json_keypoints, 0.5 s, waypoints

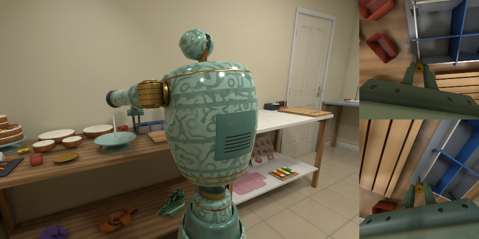R 619 -67 922, 0 2 -100, 75 66 1, 22. L 618 216 923, 0 0 -100, -31 -95 0, 22. Base. Camera -572 416 1222, 89 -40 -22, -42 -91 -3
{"right": {"points": [618.3, -69.1, 1041.5, 603.0, -81.2, 921.2, 634.6, -53.1, 921.8]}, "left": {"points": [618.8, 215.5, 1043.5, 611.7, 195.6, 923.5, 624.8, 235.9, 923.5]}, "base": [0.0, 0.0, 0.000]}

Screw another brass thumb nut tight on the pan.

{"right": {"points": [620.2, -69.8, 1041.7, 610.7, -63.3, 921.9, 628.9, -71.5, 921.6]}, "left": {"points": [619.5, 215.8, 1043.8, 609.0, 214.8, 923.8, 628.8, 217.1, 923.7]}}
